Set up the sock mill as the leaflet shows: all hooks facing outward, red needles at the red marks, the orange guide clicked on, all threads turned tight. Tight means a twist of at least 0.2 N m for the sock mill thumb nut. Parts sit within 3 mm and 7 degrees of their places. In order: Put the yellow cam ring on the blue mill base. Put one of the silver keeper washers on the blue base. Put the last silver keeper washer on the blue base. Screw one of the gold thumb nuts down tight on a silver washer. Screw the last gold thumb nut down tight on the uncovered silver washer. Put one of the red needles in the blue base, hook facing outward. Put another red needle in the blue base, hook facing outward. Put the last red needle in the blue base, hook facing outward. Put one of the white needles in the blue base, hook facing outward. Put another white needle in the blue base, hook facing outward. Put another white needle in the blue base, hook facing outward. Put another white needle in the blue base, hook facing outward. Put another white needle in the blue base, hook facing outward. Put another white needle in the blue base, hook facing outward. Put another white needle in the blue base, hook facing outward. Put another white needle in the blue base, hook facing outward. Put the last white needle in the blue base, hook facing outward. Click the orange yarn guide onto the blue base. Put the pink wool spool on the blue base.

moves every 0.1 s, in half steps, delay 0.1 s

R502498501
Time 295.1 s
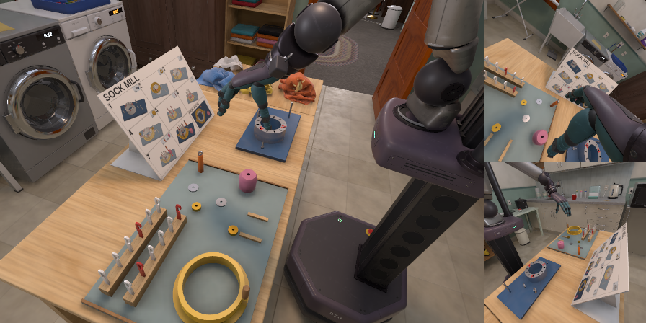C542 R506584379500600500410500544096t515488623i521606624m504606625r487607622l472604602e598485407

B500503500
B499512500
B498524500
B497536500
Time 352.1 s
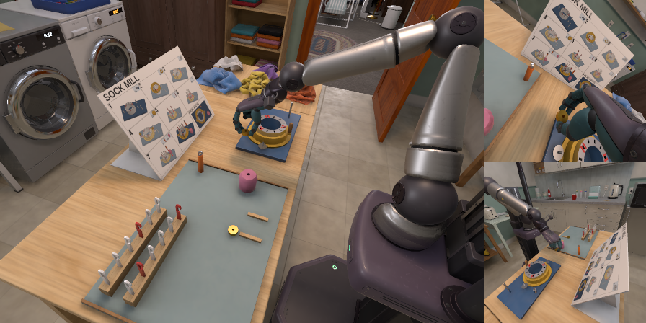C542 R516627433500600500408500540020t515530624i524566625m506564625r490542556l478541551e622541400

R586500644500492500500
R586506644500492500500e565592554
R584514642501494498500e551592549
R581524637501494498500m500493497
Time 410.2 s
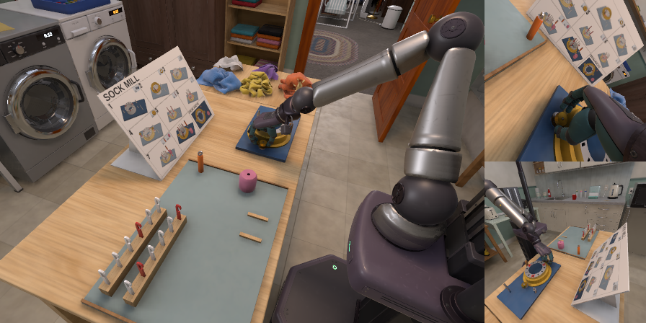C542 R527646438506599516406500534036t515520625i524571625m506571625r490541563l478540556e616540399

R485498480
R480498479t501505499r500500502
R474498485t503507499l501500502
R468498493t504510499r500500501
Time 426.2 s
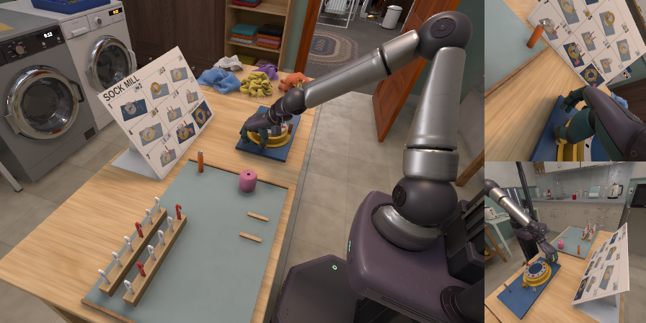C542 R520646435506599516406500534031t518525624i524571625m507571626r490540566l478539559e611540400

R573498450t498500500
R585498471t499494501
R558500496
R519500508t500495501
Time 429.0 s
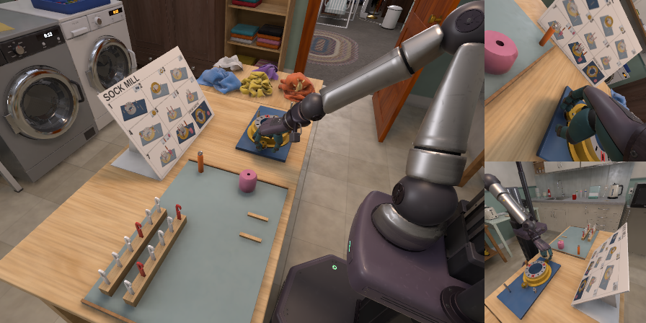C542 R531646428505599516406500533033t515524624i524571625m507572625r490540566l479539559e615533391

R492500529t500499500m498497500
R497500532
R503500534
R505500535
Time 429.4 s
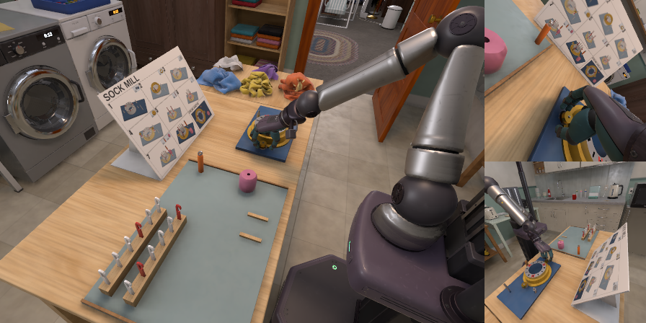C542 R530646433506599516406500533035t515523624i524571625m506574626r490540566l479539559e617537395

R492500533m499493498e512528532
R476500527
R472498510m500499499
R478498490m501502501
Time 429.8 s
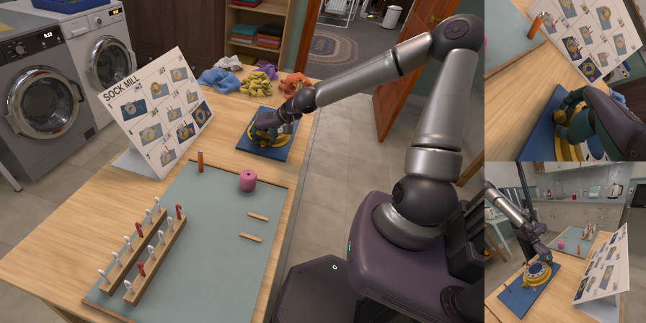C542 R528646438506599516406500534033t515522624i524571625m505568624r490540566l479539559e618541400

R482498480m501503501
R480498479t502504500
R474498485t504506500
R471498492t504508500
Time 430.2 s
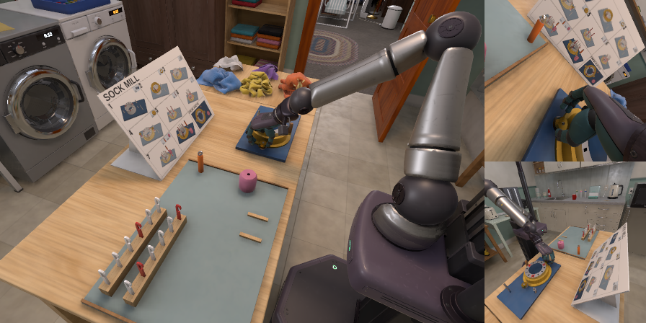C542 R525646435506598516406500534041t513515625i524571625m506570625r490540566l479539559e614539399

R467498499t504511499
R471498500t502514499
R500498476t499516498
R537498450t497512498e501460450
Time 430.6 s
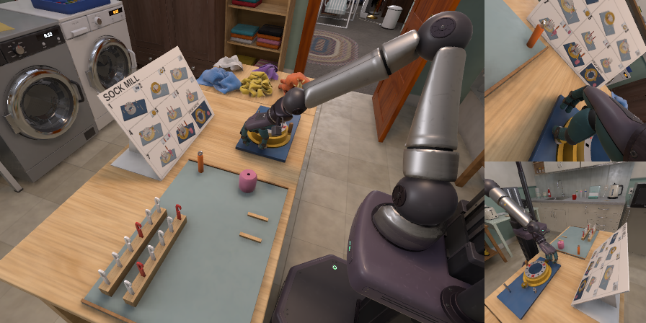C542 R521646434506599516406500534030t518526624i524571625m506571625r490540566l479539559e610539399

R573498450t498502499
R585498471t498495501
R557500498t499493501
R519500508t499495501
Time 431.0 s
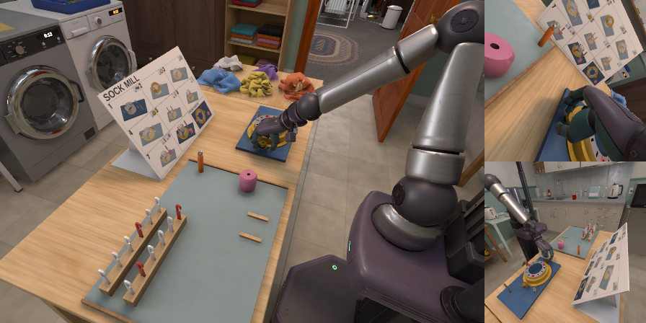C542 R532646428505598516406500534032t516525624i524571625m507573626r490540566l479539559e615533390

R495502518
R489502524m499496499
R492500529m498498500
R499500533
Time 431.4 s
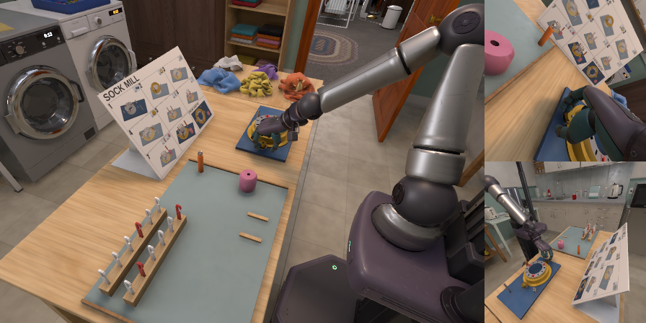C542 R530646430505599516405500533033t515523625i524571625m508572625r490540566l479539559e616535393

R505500535
R507500536m498496499
R499498523m498494499
R489498512m499494499
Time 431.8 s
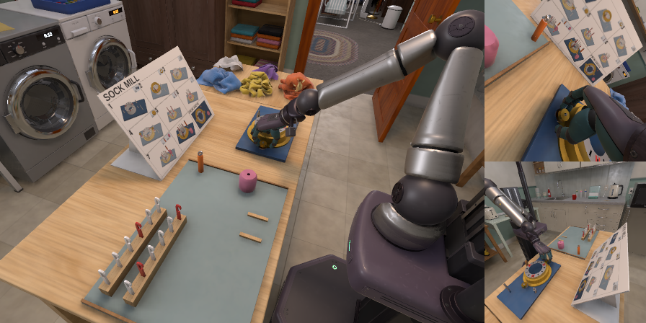C542 R531646436506599516406500534034t515523625i524572625m505571625r490540566l479539559e619539397

R488498504m500497499
Rm501501500
hold
hold
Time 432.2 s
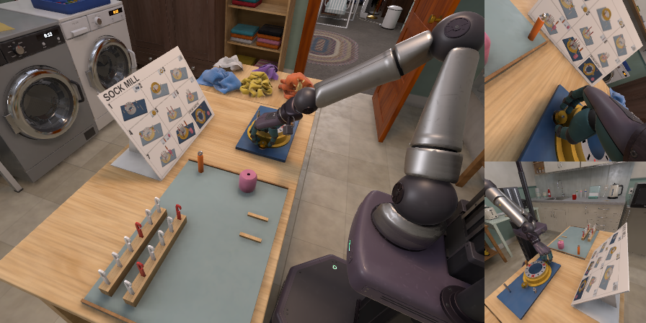C542 R529646436506599516406500534032t515523625i524571625m506569625r490540566l478539559e618539398

R493500507
R487500513
R484500506
R487498491e490500500
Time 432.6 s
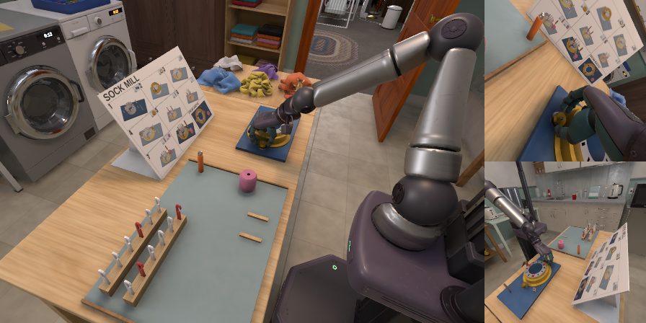C542 R527646438506599516406500534036t515520625i524571625m506570625r490540566l479539559e617540400

R485498483e485494494
R480498479t501505499
R474498485t503506499
R471496492t504509499
